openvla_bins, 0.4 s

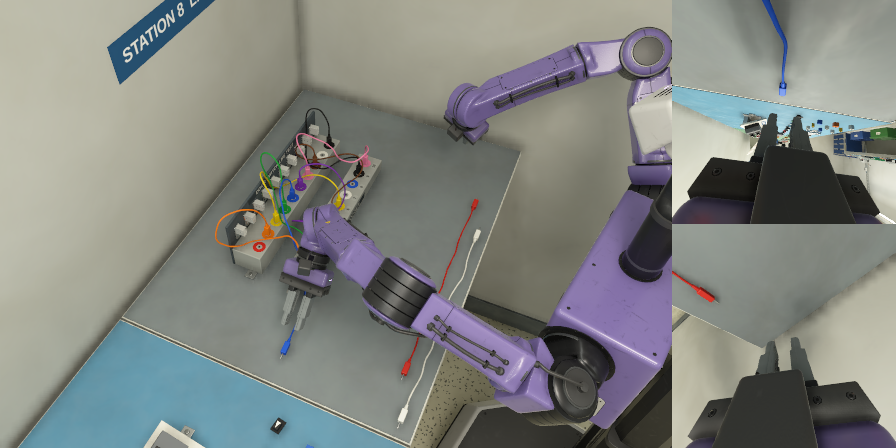R 309 -219 1462, 14 14 98, -68 -70 20, 21. L -88 200 1235, -30 95 11, 91 32 -28, 21. Base. Camera 1149, 0 -65 -76

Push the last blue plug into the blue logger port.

131 126 132 129 129 125 56 127 131 131 124 127 129 56 128 128 128
